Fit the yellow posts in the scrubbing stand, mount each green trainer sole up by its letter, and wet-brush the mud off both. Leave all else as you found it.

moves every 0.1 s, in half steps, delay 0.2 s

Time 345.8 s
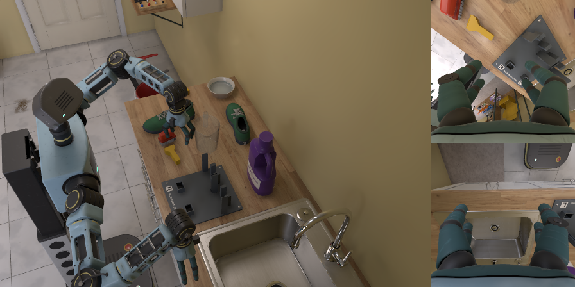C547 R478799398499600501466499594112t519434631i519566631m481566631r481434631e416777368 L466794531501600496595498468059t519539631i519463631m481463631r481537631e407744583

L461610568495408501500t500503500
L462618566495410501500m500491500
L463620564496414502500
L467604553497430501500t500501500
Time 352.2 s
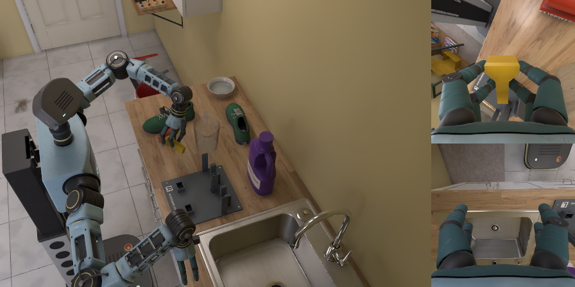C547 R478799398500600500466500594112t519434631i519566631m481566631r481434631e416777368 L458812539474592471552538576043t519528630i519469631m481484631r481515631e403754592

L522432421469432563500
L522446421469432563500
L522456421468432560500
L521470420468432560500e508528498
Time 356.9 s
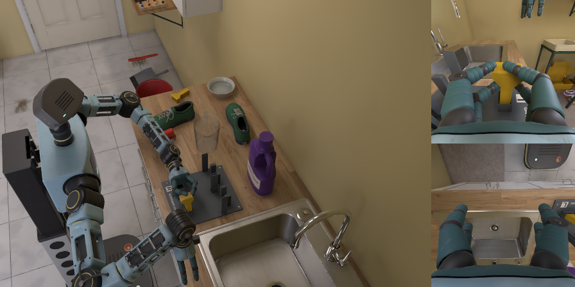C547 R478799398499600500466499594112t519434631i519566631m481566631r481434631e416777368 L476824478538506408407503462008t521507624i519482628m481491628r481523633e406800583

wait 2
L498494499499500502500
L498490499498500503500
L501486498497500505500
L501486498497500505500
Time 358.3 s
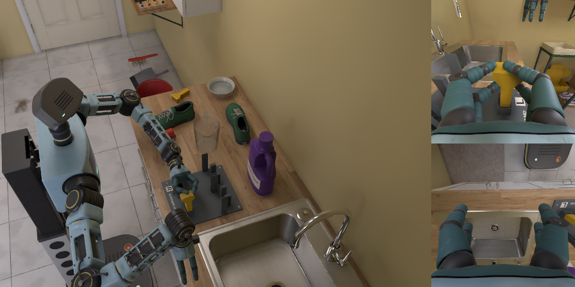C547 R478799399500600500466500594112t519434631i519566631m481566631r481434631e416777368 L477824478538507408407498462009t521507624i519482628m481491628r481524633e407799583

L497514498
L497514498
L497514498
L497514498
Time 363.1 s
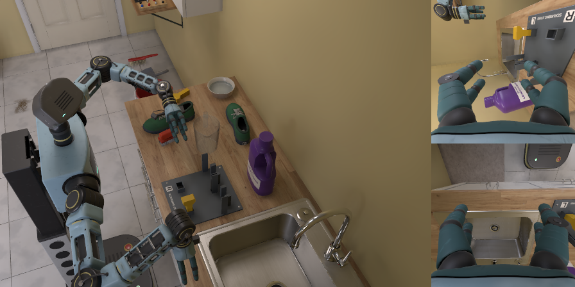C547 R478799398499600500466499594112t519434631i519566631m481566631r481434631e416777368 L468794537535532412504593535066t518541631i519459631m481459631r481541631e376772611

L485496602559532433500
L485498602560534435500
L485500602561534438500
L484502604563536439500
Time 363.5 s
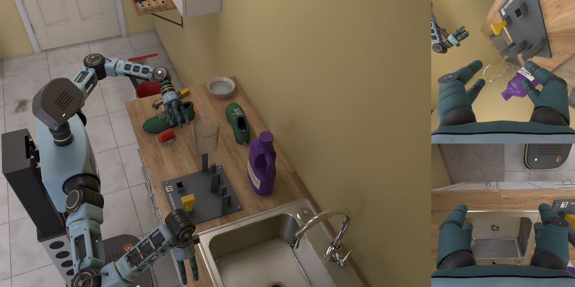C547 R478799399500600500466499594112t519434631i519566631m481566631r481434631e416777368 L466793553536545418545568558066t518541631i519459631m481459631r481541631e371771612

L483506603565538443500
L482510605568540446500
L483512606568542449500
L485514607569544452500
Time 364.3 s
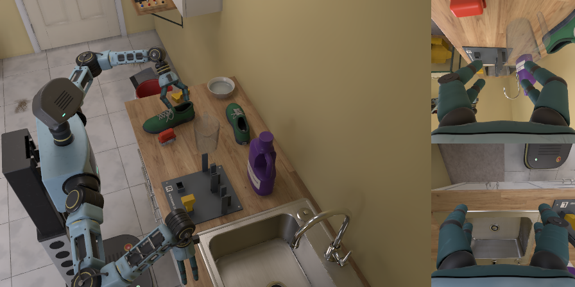C547 R478799399500600500466500594112t519434631i519566631m481566631r481434631e416777368 L461798588540574446589483542066t518541631i519459631m481459631r481541631e364769613

L482540612576552479500
L481546614578554485500e496496500
L482556616577554491500e500496500
L482562616578554496500
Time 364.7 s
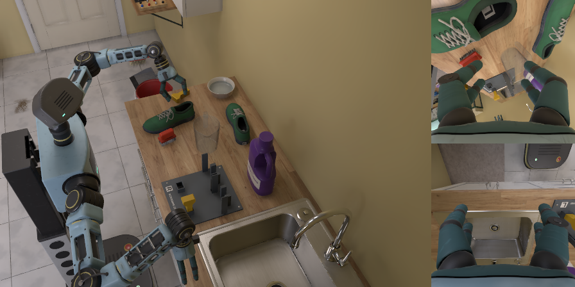C547 R478799399500600500466500594112t519434631i519566631m481566631r481434631e416777368 L459804607539587469592460503066t518541631i519459631m481459631r481541631e363769613

L483570619577554503500
L483574619578554508500
L482580616576554511500
L482580612574552515500
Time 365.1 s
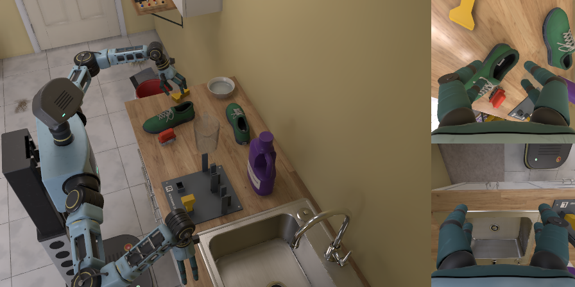C547 R478799399500600500466500594112t519434631i519566631m481566631r481434631e416777368 L457813624536593493586465464066t518541631i519459631m481459631r481541631e362769613

L483570594564544513500
L486554573550534510500
L490534545531520506500
hold
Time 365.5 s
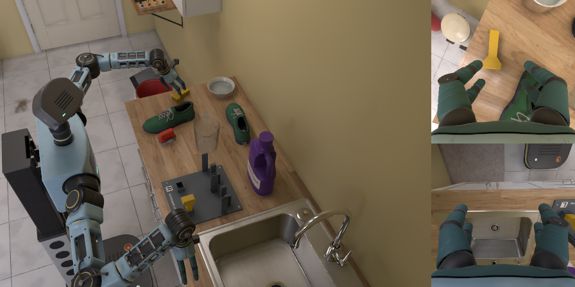C547 R478799399500600500466500594112t519434631i519566631m481566631r481434631e416777368 L455826642531593521573490433066t518541631i519459631m481459631r481541631e363771613

hold
hold
hold
hold
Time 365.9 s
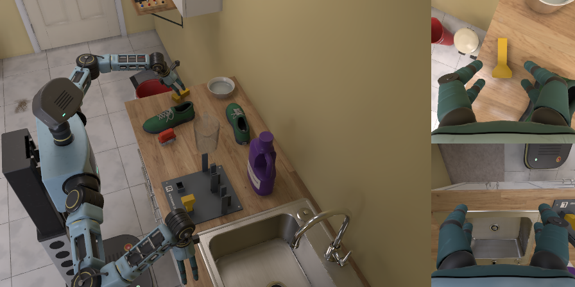C547 R478799399500600500466500594112t519434631i519566631m481566631r481434631e416777368 L454829647531591528569499428066t518541631i519459631m481459631r481541631e363772613

hold
L498500499
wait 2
L501520503
L505540507502502501500
L506560510
L507568508
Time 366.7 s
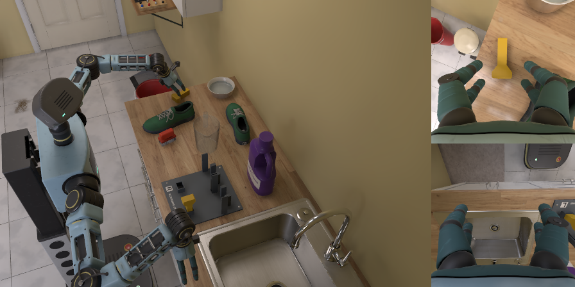C547 R478799399500600500466500594112t519434631i519566631m481566631r481434631e416777368 L454832647530591528569499427066t518541631i519459631m481459631r481541631e364773613

L501568505
L499558502
L497538501501500498500
hold
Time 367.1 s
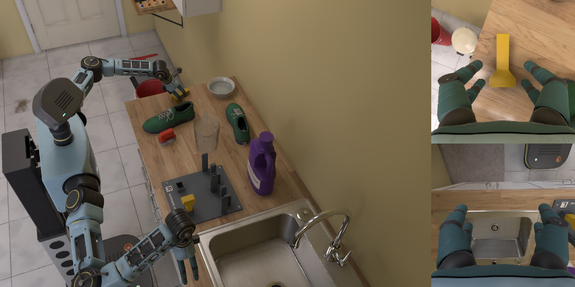C547 R478799399500600500466500594112t519434631i519566631m481566631r481434631e416777368 L455843648530591528568500427066t518541631i519459631m481459631r481541631e366776613

hold
Lt500495500i500505500m500505500r500495500
hold
Lt500495500m500505500r500495500
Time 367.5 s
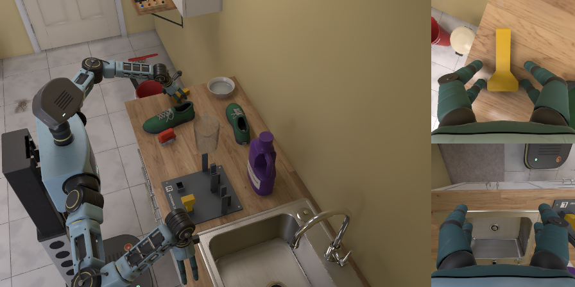C547 R478799399500600500466500594112t519434631i519566631m481566631r481434631e416777368 L455845648531591528568500427066t518541631i519459631m481459631r481541631e367777613

Lt500495500i500505500m500505500r500495500
Lt500495500i500505500m500505500r500495500
Lt500495500i500505500m500505500r500495500
Lt500495500i500505500m500505500r500495500
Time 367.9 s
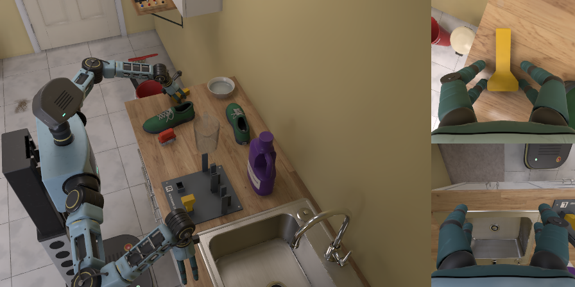C547 R478799399500600500466500594112t519434631i519566631m481566631r481434631e416777368 L455845648531591528568500427054t518535631i519465631m481465631r481535631e367777613

Lt500495500i500505500m500505500r500495500
Lt500495500i500506500m500501500r500499500
Lt500495500i500506500
Lt500495500i500506500
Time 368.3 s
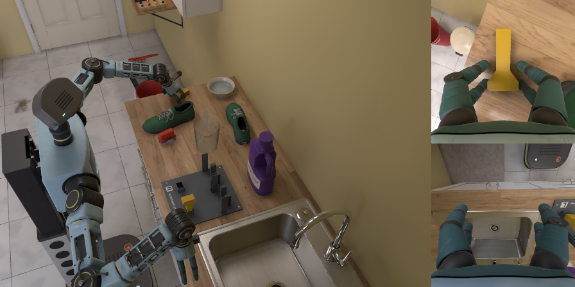C547 R478799399500600500466500594112t519434631i519566631m481566631r481434631e416777368 L455845648531591528568500427041t518528631i519471631m481468631r481532631e367777613

Lt500495500i500506500
Lt500495500i500506500
Lt500495500i500506500
Lt500495500i500506500
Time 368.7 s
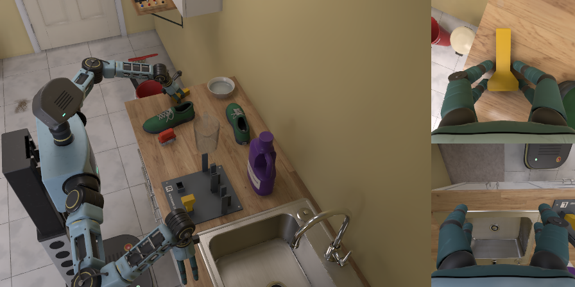C547 R478799399500600500466500594112t519434631i519566631m481566631r481434631e416777368 L455845648531591528568500427028t518522631i519478631m481468631r481532631e367777613

Lt500495500i500506500
Lt500495500i500506500
Lt500495498i500509496m500509498r500491498
Lt500486494i500524489m500526493r500474493
Lt500477487i500536477m500539484r500461484
Lt500475486i500538475m500541482r500458481
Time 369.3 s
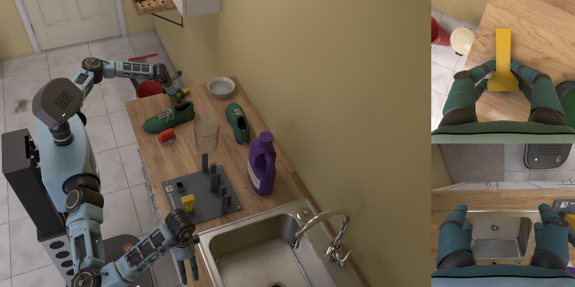C547 R478799399500600500466500594112t519434631i519566631m481566631r481434631e416777368 L455845648531591528568500427018t518517631i519483632m481469631r481531631e367777613

hold
Lt500476488
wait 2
L497478498
L497452494
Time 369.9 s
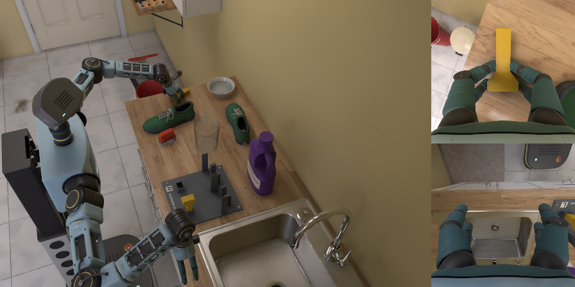C547 R478799399500600500466500594112t519434631i519566631m481566631r481434631e416777368 L455845648531591528568500427015t518515630i519484631m481470631r481529631e367777613

L497418477495498501500e491472504
L499394458487494502500
L502386428476488505500
L506388404468482507500
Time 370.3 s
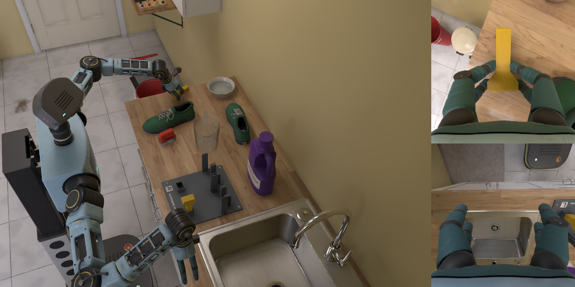C547 R478799399500600500466500594112t519434631i519566631m481566631r481434631e416777368 L455837646530591527569499428015t518515630i519484631m481470631r481529631e365775613

L508394385460478509500
L509398376457476510500
L510402370455476511500
L509406367455476511500
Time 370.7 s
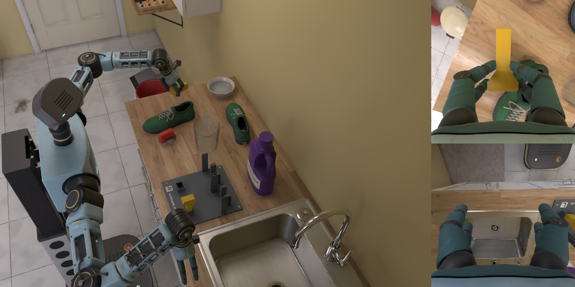C547 R478799399500600500466500594112t519434631i519566631m481566631r481434631e416777368 L456817628524596511577488438015t518515630i519484631m481470631r481529631e367769613

L511412364454476513500e541474489
L511420361452474512500e544474488
L511430356449474512500e539478488
L510438354449472512500
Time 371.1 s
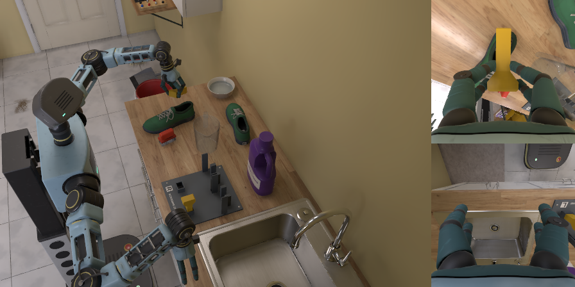C547 R478799399500600500466500594112t519434631i519566631m481566631r481434631e416777368 L458803606518598489586479454015t518515630i519484631m481470631r481529631e373765611

L510450349446472513500
L510460346446472513500
L509474344445472512500
L510484342445470512500
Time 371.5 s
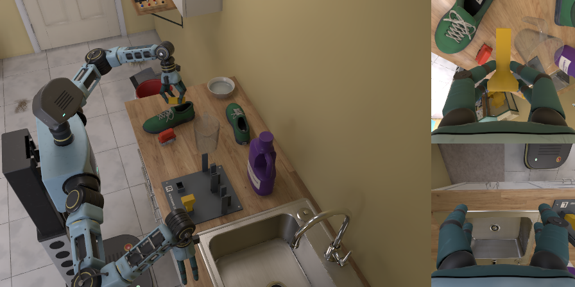C547 R478799399500600500466500594112t519434631i519566631m481566631r481434631e416777368 L460795584516593468593475472015t518515630i519484631m481470631r481529631e377763610

L509498339445470512500
L508512341445470512500e516522496
L508526341445470512500
L508536345445470512500
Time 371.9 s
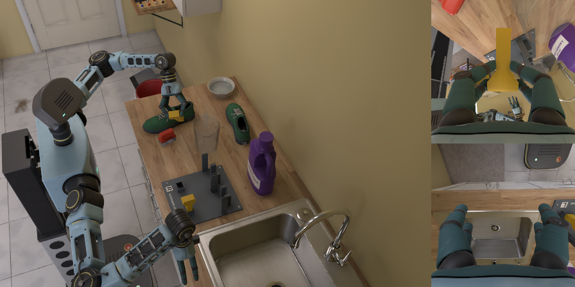C547 R478799398500600500466500594112t519434631i519566631m481566631r481434631e416777368 L462793554517579441597477498015t518515630i519484631m481470631r481529631e381766609

L509546348445470512500
L508556350446472510500
L506564356448472510500
L505568362451474509500
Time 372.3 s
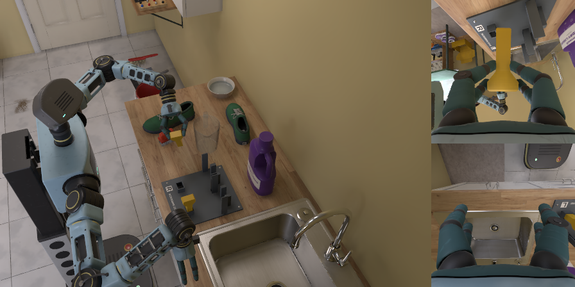C547 R478799398500600500466500594112t519434631i519566631m481566631r481434631e416777368 L464800528524560424597487520015t518515630i519484631m481470631r481529631e385773608

L502574388460478509500
L500580419471484506500
L497578452482490503500
L498570476
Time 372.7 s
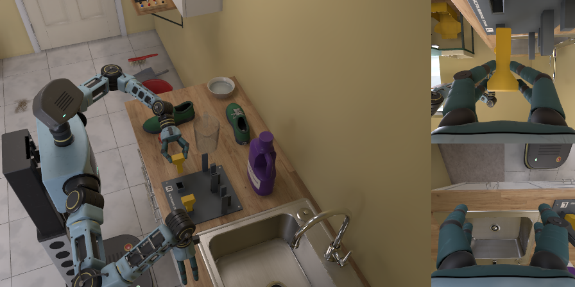C547 R478799398500600500466500594112t519434631i519566631m481566631r481434631e416777368 L466810510530544416594498533015t518515630i519484631m481470631r481529631e389780605

L496548491496496500500
hold
hold
L497502501
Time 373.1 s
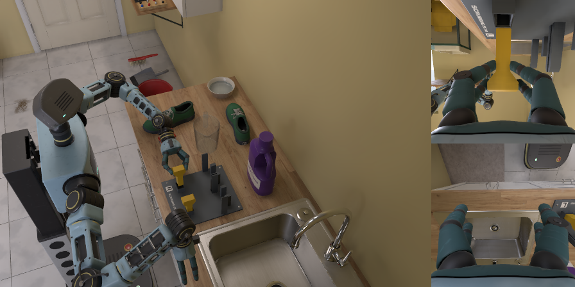C547 R478799398500600500466500594112t519434631i519566631m481566631r481434631e416777368 L466821505533540414593501536015t518515630i519484631m481470631r481529631e390788602

hold
Lt501477489m500541481
L497500501
L499506502500502500500
L498510503
L498512503502502501500
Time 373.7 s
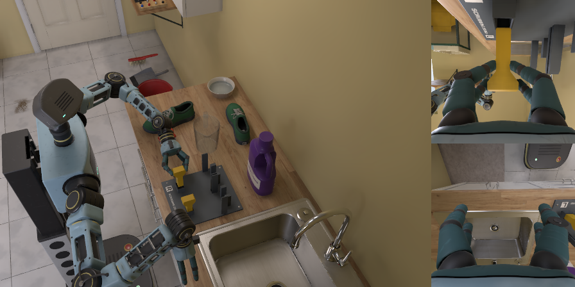C547 R478799398500600500466499594112t519434631i519566631m481566631r481434631e416777368 L466821505533540414593501536015t519515630i519484631m481470631r481529631e390789602

L498512503502502501500
L498514503
L496514502
L496514502
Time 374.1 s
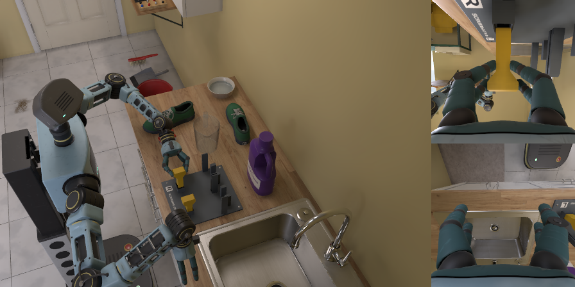C547 R478799398500600500466499594112t519434631i519566631m481566631r481434631e416777368 L466823506532540414594501535015t519515630i519484631m481470631r481529631e390790602

L497514501
L497514501
L497514501
L497514501
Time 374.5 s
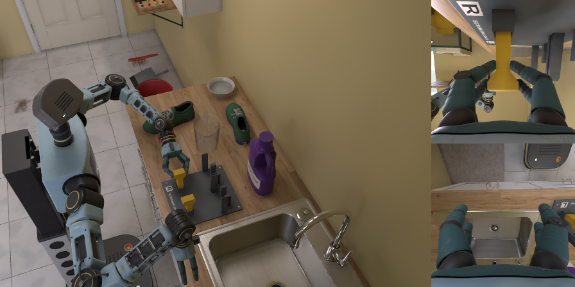C547 R478799398500600500466499594112t519434631i519566631m481566631r481434631e416777368 L466825506532540414594501535015t519516630i519484631m481470631r481529631e390791602

L497514501
L496514502
L496514502
L497514501
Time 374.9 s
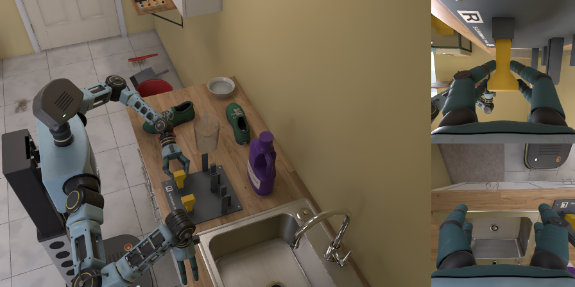C547 R478799398500600500466499594112t519434631i519566631m481566631r481434631e416777368 L466828506532540414594501535015t519516630i519484631m481470631r481529631e390793601

L499512502
L499510502
hold
hold
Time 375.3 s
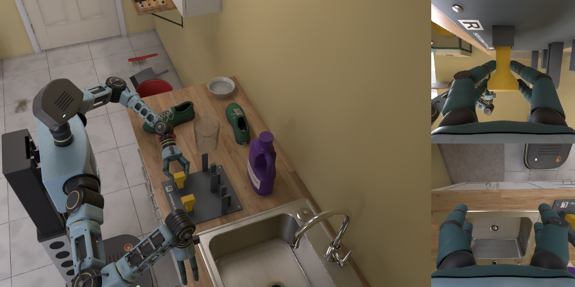C547 R478799398500600500466499594112t519434631i519566631m481566631r481434631e416777368 L466831506532540414594501535015t519515630i519484631m481470631r481529631e390794601

hold
L499500502
hold
hold
hold
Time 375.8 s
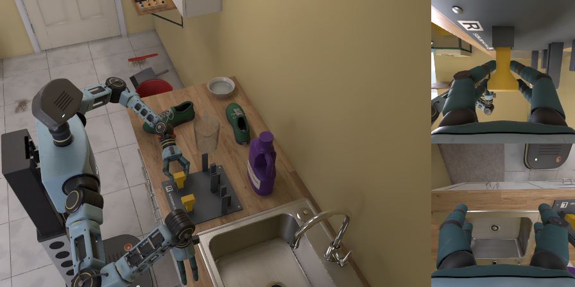C547 R478799398500600500466499594112t519434631i519566631m481566631r481434631e416777368 L466831506532540414594501535015t519516630i519484631m481470631r481529631e390794600

L497498501
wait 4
Lt500487495i500523489m500525493r500476493
Lt500499500i500502500m500502500r500498500
Lt500502500i500498500m500498500r500502500
Lt500504500i500496500m500496500r500504500
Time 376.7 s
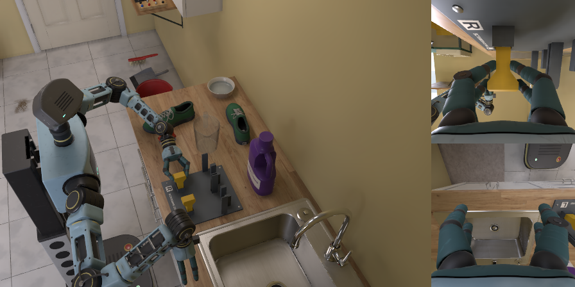C547 R478799398500600500466499594112t519434631i519566631m481566631r481434631e416777368 L466830505532541414594501535017t519516630i519483631m481469631r481530631e390794601

Lt500513500i500487500m500492500r500508500
Lt500525500i500473499m500481500r500519500
Lt500520500i500479499m500486500r500513500
Lt500511500i500487499m500494500r500505500
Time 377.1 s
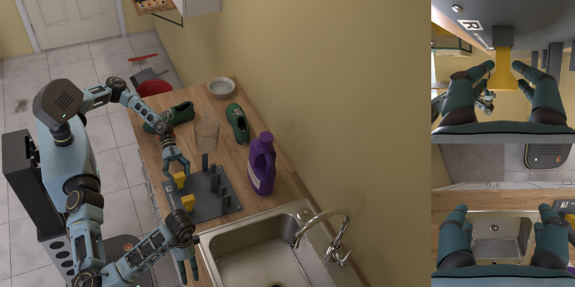C547 R478799398500600500466499594112t519434631i519566631m481566631r481434631e416777368 L466830505532541414594501535043t519530631i519471632m481461631r481539631e390794601

Li500497500m500504500r500496500
Lm500506500
hold
hold
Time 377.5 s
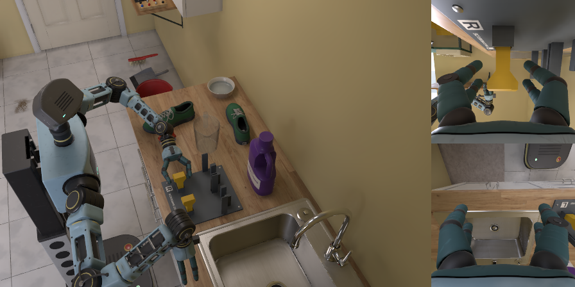C547 R478799398500600500466499594112t519434631i519566631m481566631r481434631e416777368 L466830505532541414594501535066t519541631i519459631m481456631r481543631e390794601

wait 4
L496498502
hold
hold
hold
L495484509
L492468518
L488438532501502498500
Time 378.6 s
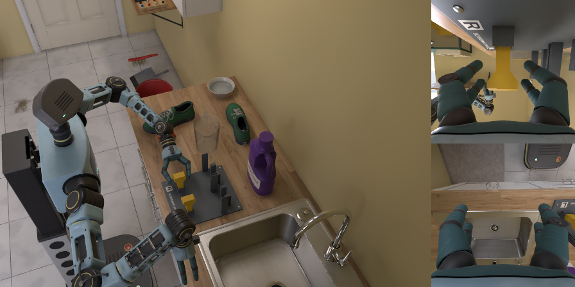C547 R478799398500600500466499594112t519434631i519566631m481566631r481434631e416777368 L466830506532541414594501535065t519541631i519459631m481459631r481542631e390794601

L486418545505504496500t500506501i500494500m500494500r500506500
L486408568518512489500t500513501i500487500m500487500r500513500
L486412589533520479500t500512500
L489422611547530470500
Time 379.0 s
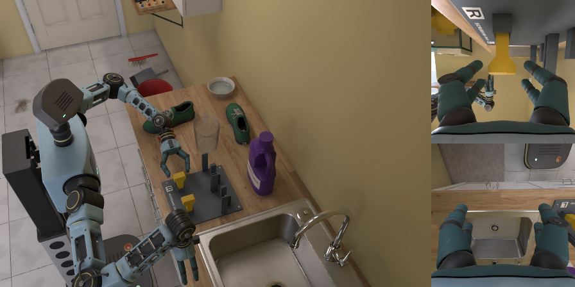C547 R478799398499600500466499594112t519434631i519566631m481566631r481434631e416777368 L464820511531542415594499534071t519544631i519457631m481456631r481544632e386787605

L492432627556538463500
L493442637561542461500
L492450643565546463500
L492460647567548467500
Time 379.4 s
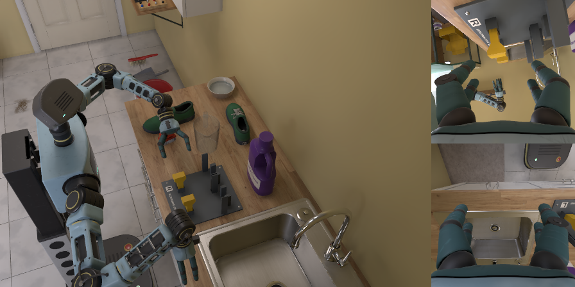C547 R478799398500600500466499594112t519434631i519566631m481566631r481434631e416777368 L463808529526558423596476515091t519554631i519447631m481446631r481554632e380778609

L492470650567550472500
L493480653567552476500e503464499
L493492653566554482500e506464497
L493506653562554489500
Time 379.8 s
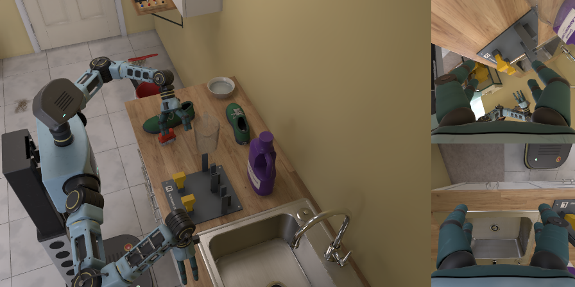C547 R478799398500600500466499594112t519434631i519566631m481566631r481434631e416777368 L462802554521579442588459477091t519554631i519447631m481446631r481554632e379772610

L492516650558554496500
L492526650555552501500
L493534648553550505500
L492542643551548508500
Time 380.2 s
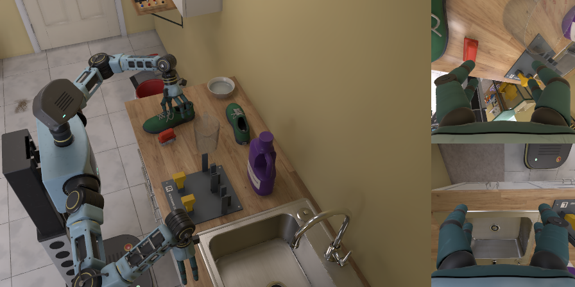C547 R478799398500600500466500594112t519434631i519566631m481566631r481434631e416777368 L461804579513593466573467439091t519554631i519447631m481446631r481554632e380768609

L492544634547544511500
L494538612538536510500
L493530584527528509500
L496518551518518505500
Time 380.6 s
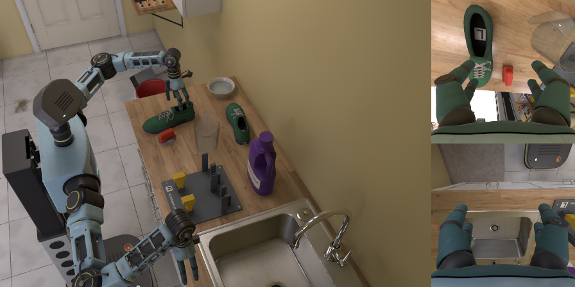C547 R478799399500600500466500594112t519434631i519566631m481566631r481434631e416777368 L461811603504599490554489417091t519554631i519447631m481446631r481554632e383768608

hold
hold
hold
L497500501
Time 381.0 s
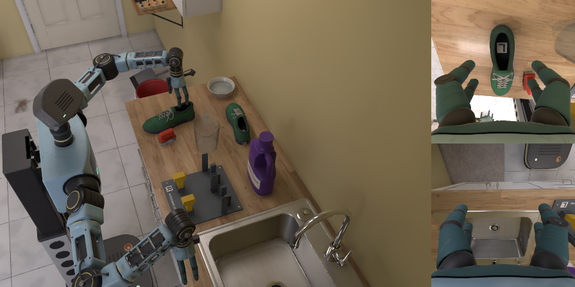C547 R478799399500600500466500594112t519434631i519566631m481566631r481434631e416777368 L460814611500600499546499411091t519554631i519447631m481446631r481554632e384768608

hold
L497508501
L497524501
L497544501
L496564502
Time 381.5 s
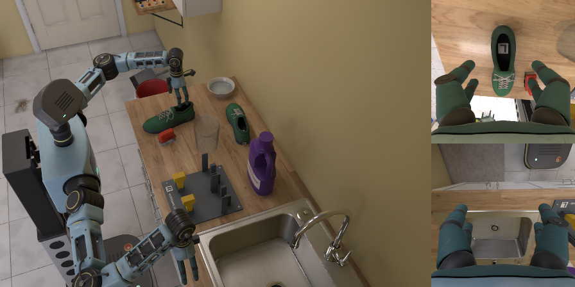C547 R478799399500600500466500594112t519434631i519566631m481566631r481434631e416777368 L460814612500600500545500411091t519554631i519447631m481446631r481554632e384768608

L496572502
L496572502
L496568500
L496566500
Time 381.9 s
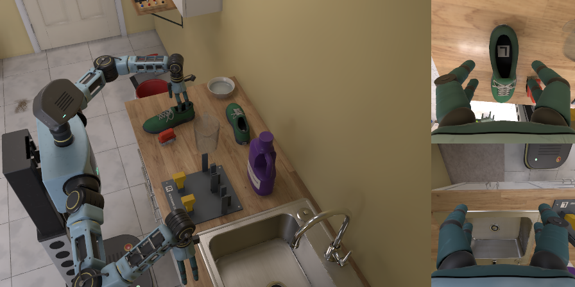C547 R478799399500600500466500594112t519434631i519566631m481566631r481434631e416777368 L460825612500600500545500411091t519554631i519447631m481446631r481554632e384772608

L496560500
L497554501
L498542499e504506498
L498524499e504504498
